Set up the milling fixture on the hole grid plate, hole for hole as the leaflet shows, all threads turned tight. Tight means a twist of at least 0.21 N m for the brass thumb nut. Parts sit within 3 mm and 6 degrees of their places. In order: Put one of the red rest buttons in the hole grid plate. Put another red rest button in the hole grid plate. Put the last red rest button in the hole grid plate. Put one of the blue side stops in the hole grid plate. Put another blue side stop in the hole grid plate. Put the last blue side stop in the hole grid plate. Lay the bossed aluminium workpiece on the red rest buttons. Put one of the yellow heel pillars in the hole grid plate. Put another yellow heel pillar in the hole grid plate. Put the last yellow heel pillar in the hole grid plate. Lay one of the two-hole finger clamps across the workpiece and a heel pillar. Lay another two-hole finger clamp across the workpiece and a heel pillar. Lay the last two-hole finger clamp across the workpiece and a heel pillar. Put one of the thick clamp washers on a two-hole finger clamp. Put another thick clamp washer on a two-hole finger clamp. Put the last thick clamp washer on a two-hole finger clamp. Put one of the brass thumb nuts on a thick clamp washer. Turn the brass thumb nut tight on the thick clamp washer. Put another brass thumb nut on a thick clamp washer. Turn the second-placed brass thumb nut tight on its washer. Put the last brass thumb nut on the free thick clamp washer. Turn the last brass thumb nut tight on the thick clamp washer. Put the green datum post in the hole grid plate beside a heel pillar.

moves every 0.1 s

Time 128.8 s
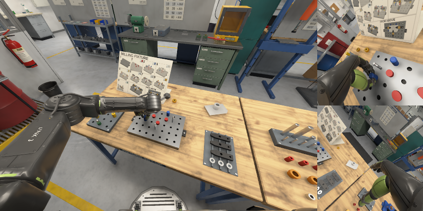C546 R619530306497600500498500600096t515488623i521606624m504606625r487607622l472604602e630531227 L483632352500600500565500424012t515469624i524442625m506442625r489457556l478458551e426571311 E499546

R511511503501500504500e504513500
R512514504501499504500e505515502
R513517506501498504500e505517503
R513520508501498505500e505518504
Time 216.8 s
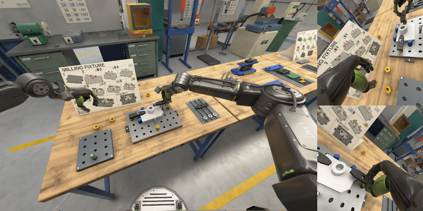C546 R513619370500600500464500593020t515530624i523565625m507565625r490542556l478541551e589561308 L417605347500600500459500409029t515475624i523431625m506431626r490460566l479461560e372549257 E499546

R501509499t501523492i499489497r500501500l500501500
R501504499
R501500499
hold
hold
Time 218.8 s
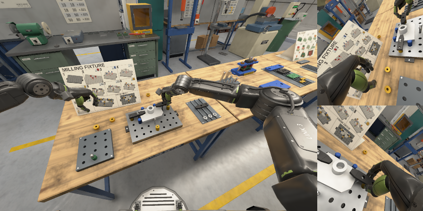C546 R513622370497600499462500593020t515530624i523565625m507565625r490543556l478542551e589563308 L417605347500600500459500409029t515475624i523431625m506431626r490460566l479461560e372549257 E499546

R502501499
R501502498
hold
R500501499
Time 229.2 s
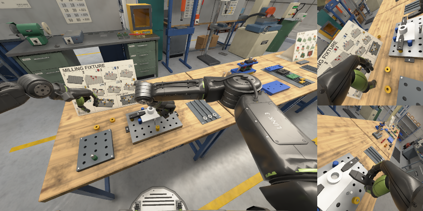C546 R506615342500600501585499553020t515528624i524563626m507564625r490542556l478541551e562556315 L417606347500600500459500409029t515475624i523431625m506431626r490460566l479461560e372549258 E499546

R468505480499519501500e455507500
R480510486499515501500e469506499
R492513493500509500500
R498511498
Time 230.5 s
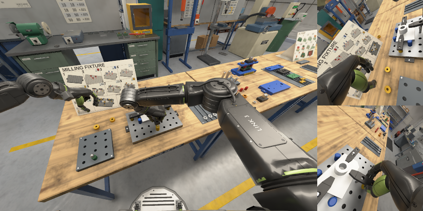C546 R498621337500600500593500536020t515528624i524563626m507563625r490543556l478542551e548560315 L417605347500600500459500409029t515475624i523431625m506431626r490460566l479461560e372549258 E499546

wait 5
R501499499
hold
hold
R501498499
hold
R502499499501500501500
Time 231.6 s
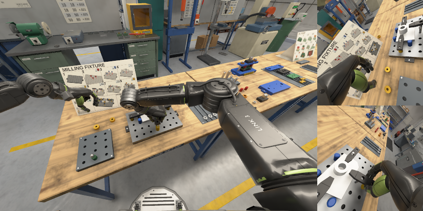C546 R499621337500600500593500536020t515528624i524563626m507563625r490543556l478542551e548560315 L417605347500600500459500409029t515475624i523431625m506431626r490460566l479461560e372549258 E499546

R503501498502500502500e502495500
R503502498503500502500e502492500 Le500497500
R502502499503499502500e501491501
R502503498
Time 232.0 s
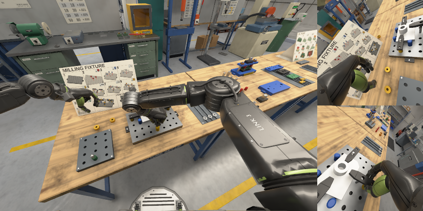C546 R499623337497600503593501537020t515528624i524563626m507563625r490543556l478542551e550557315 L417606347500600500459500409029t515475624i523431625m506431626r490460566l479461560e372549258 E499546

R501499499e498495500
R501501499e497496499
R501501499
R501501499
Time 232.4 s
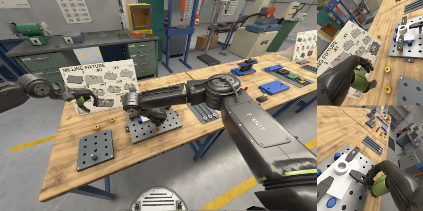C546 R499624337497600504593501537020t515528624i524563626m507563625r490543556l478542551e549556315 L417605347500600500459500409029t515475624i523431625m506431626r490460566l479461560e372549258 E499546

R501500499
R501501499
R501503498
R501503498
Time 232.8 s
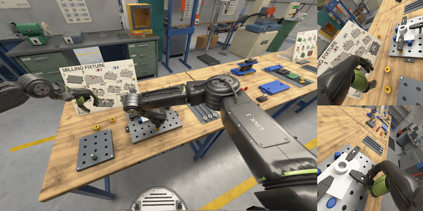C546 R499626337497600503593501537020t515528624i524563626m507563625r490543556l478542551e549557315 L417605347500600500459500409029t515475624i523431625m506431626r490460566l479461560e372549258 E499546

R501503499
R501503499
R501503499
R501503499
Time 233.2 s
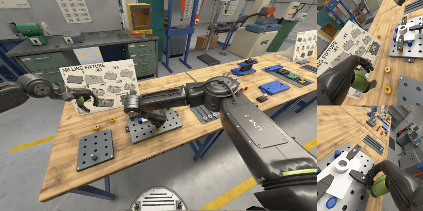C546 R499628337497600503593501537020t515528624i524563626m507563625r490543556l478542551e549559315 L417605347500600500459500409029t515475624i523431625m506431626r490460566l479461560e372549258 E499546

R501503499
R501503499
R501502499e499507500
R501501499i498486494m499490496 Le500498500
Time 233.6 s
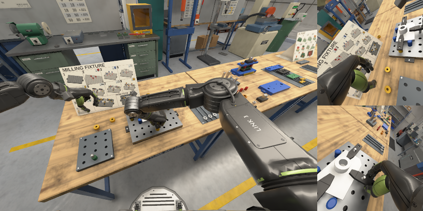C546 R499629337497600504593501537020t515528624i524563626m507563625r490543556l478542551e549559315 L418604347500600500459500409029t515475624i523431625m506431626r490460566l479461560e372549258 E499546

R501498499 Le500498500
hold
hold
hold
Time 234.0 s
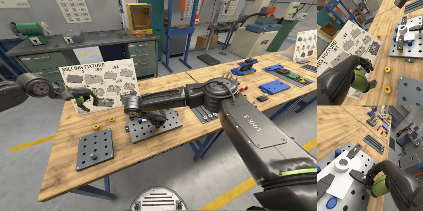C546 R499629337497600503593501537020t515528624i524563625m506563625r490543556l478542551e549559315 L417604347500600500459500409029t515475624i523431625m506431626r490460566l479461560e372548258 E499546

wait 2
R502499499t502523492i498487496m499492497
Rt501511498i499494499m500496499
Rt500499500i500501500m500501500
Rt500497500i500502500m500502500
Rt500496500i500505500m500505500
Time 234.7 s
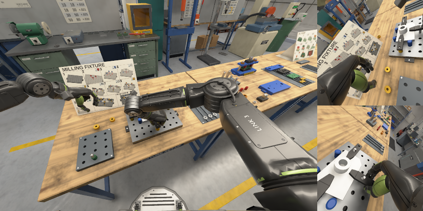C546 R499629337497600504593501537024t515525624i524564626m506565625r490543556l478542551e549559315 L417604347500600500459500409029t515475624i523431625m506431626r490460566l479461560e372548258 E499546

Ri500504500
hold
Ri500502500m500502500r500498504l500499504
Rt500501500r500499504l500499503
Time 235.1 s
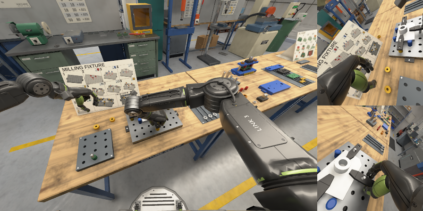C546 R499629337497600504593501537031t515523625i524568626m506569625r490542556l478541551e549559315 L417604347500600500459500409029t515475624i523431625m506431626r490460566l479461560e372548258 E499546

R501493498r500498507l501498506
R500484499499500499500i499501500l501499503
R500477499498500499500r500500504
R501473499498500499500r500500502l500500502
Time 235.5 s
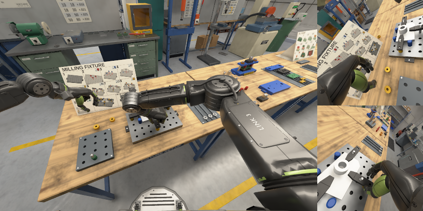C546 R499623337498600502593501537031t515524625i524570626m506570625r490541563l479539556e549557315 L417604347500600500459500409029t515475624i523431625m506431626r490460566l479461560e372548258 E499546

R501475499498500499500r500500502l500499502
R501481499499500499500l500500502
R501487499r500500502l501500502
R501491499
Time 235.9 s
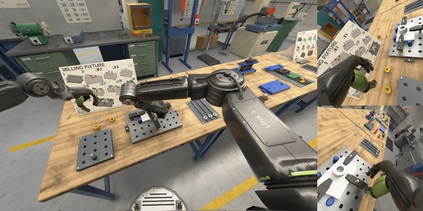C546 R499614337500600500593500537031t515524625i523570626m506570625r490541565l478539559e549552315 L417604347500600500459500409029t515475624i523431625m506431626r490460566l479461560e372548258 E499546

R501495499
hold
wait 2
Rt500495501i500507501m500494497
Rt499483502i497520502m499482484
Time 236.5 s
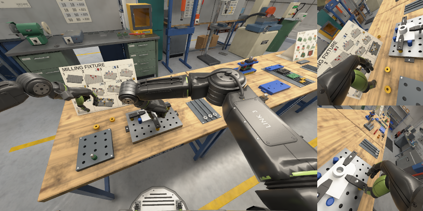C546 R499613337500600500593500537032t515523625i523571626m506568624r490541566l479539560e549552315 L417604347500600500459500409029t515475624i523431625m506431626r490460566l479461560e372548258 E499546

Rt500471500i495527500m499474464
Rt500470497i493527497m500483460
Ri494517496m501494471
Rm501498487
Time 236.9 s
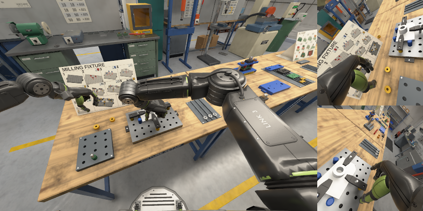C546 R499613337500600500593500537068t515491624i517604625m506545582r490541566l479539560e549552315 L417604347500600500459500409029t515475624i523431625m506431626r490460566l479461560e372548258 E499546

Rm500498493
Rm500499495
Rt500499500
hold
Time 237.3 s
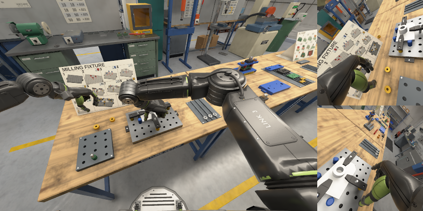C546 R499613337500600500593500537071t515488623i515604624m506543575r490541566l479539560e549552315 L417604347500600500459500409029t515475624i523431625m506431626r490460566l479461560e372548258 E499546

hold
hold
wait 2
R511501501500497500500t500516501i500489501e506490500 L492498499
R522503504500494500500t500517500i500488501e515483500 L481498498
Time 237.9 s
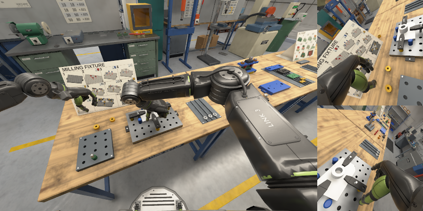C546 R502614338500600501592500540060t515496624i515598626m506543574r490541566l479539560e551550315 L415604347500600500459500409029t515475624i523431625m506431626r490460566l479461560e372549257 E499546

R534506507500488500500t500514498i500488500e529476498 L474498497
R543509509500482500500t500509493i500489490e540482497 L472498497
R550509511500476499500t501511485i501487484e552490494 L476498498
R552510511500472499500t501510486i501489484 L484498498
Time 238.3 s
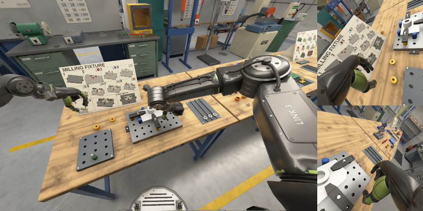C546 R521619343500600500575500566034t516513614i516580613m506543574r490541566l479539560e569543314 L403604347501600500459500409029t515475624i523431625m506431626r490460566l479461560e370550253 E499546

R552512511499468500500t501511489i501491491 L490499498
R551511511500466500500t499501498i499499499 L494499499
R551511511500466500500t500509497i501492497m500500498r500500498l500500498 L497499499
R550511510500466500500t500503499i500497499m500500499r500500499l500500499
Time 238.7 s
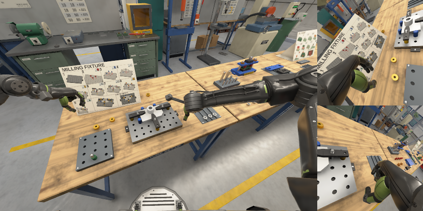C546 R543624348500600499533501594022t516520607i517572607m506543573r490541565l479539559e598543303 L400604346500600500459500409029t515475624i523431625m506431626r490460566l479461560e370551252 E499546

R550511510500468500500t501509497i501492497m500500498r500500498l500500498
R551511510501472500500t500498500i500499500m500500501r500500501l500500501e548516457
R550513511501475500500t501503499i501494499m500500499r500500499l500500499e539519460
R547516510500476500500t500498501i499503502m500500502r500500501l500500502e527519468
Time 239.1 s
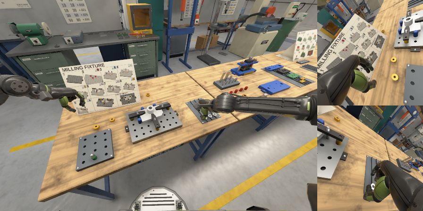C546 R564630353500600499491500600017t517524606i517567606m506543573r490541565l479539558e619549285 L400604347500600500459500409029t515475624i523431625m506431626r490460566l479461560e369551252 E499546

R539518509500477500500i499503501m500500501e518515476 L501499499
R530518507500479500500t500498501e509512487
R518516504500485500500i500502500e503510496
R507512502501492500500e499506502
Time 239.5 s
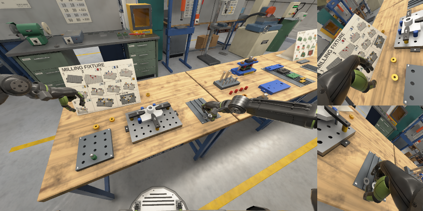C546 R575638356500600499465500594020t517522607i517572608m506543574r490541566l478539560e624554278 L400604347500600500459500409029t515475624i523431625m506431626r490460566l479461560e369551252 E499546

R501511499
R500507499
R500502499
hold
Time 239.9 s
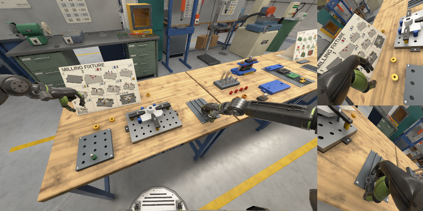C546 R575641355500600500464500593020t517522607i517572608m506543574r490541566l478539560e624556278 L400604346500600500459500409029t515475624i523431625m506431626r490460566l479461560e369551252 E499546

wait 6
R500499499
hold
hold
R500501500
R500502500500499500500
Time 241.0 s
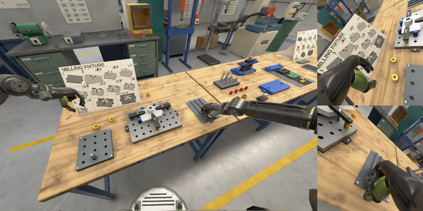C546 R575641356500600500464500593020t517522607i517572608m506543574r490541566l478539560e624556279 L400604346500600500459500409029t515475624i523431625m506431626r490460566l479461560e369551252 E499546

R501503500
R501504501
R501504500
R501504500
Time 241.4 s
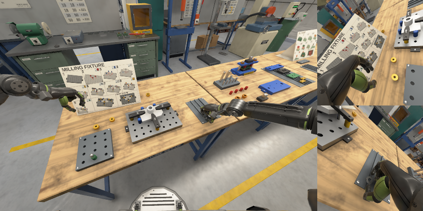C546 R575643356500600500463500593020t517522607i517572608m506543574r490541566l478539560e623557279 L400604346500600500459500409029t515475624i523431625m506431626r490460566l479461560e369551252 E499546

R500504499
R500504499
R500499499
hold
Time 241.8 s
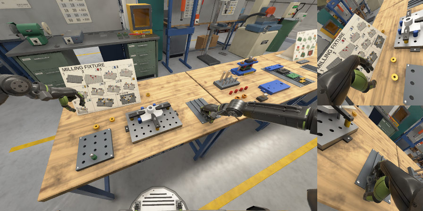C546 R575643356500600500463500593020t517522607i517572607m506543574r490541566l478539560e623557280 L400604347500600500459500409029t515475624i523431625m506431626r490460566l479461560e369551252 E499546

R501499499
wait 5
Ri499500501
hold
hold
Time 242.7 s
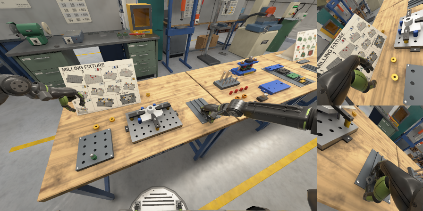C546 R575643356500600500463500593020t517522607i517572608m506543574r490541566l478539560e623557280 L400604346500600500459500409029t515475624i523431625m506431626r490460566l479461560e369551252 E499546

Rt501505500i501495500
hold
Ri501495500
Ri501495500
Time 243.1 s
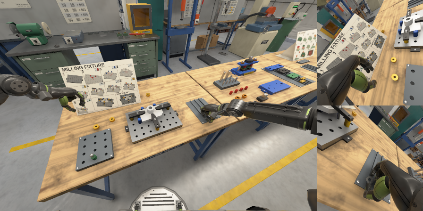C546 R575643356500600500463500593013t518527607i518567608m506543574r490541566l478539560e623557280 L400604346500600500459500409029t515475624i523431625m506431626r490460566l479461560e369551252 E499546

Rt500501500i500495500
Rt500502500i500495500
Rt500503500i500495500
Rt499500499i500499499l500500499
Rt500503498i501497498m500500497r500500497l501500497
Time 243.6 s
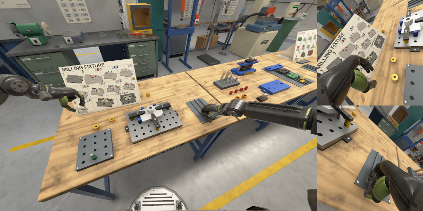C546 R575643356500600500463500593010t517528607i518563608m506543574r490541566l478539560e623557280 L400604346500600500459500409029t515475624i523431625m506431626r490460566l479461560e369551252 E499546

hold
R500497499t501504499i501496499m500500497r500500497
R500492499501500500500m500500497r500500497l501500497
R496485499m500500497
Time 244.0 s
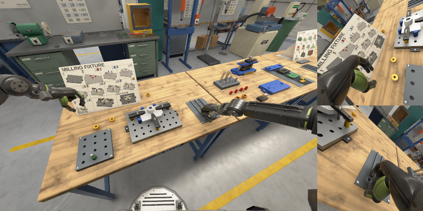C546 R575642356500600500463500593009t518529607i518563608m506543570r490541562l479539557e623556279 L400604346500600500459500409029t515475624i523431625m506431626r490460566l479461560e369551252 E499546

R489480498m500500497r500500497
R478478499m500500497r500500497l500501498
R464480499
R454484499m500501498r500501498e484493522
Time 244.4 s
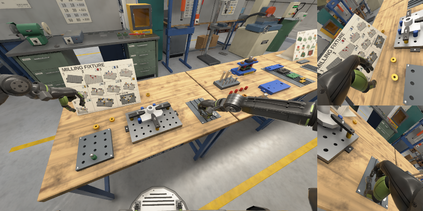C546 R565634356500600500463500593009t518529607i518563608m506543567r490540559l479540553e622554281 L400604346500600500459500409029t515475624i523431625m506431626r490460566l479461560e369551252 E499546

R449487498m500501498l500501499
R447488498
R446489498
R446489498i500495497r500501499
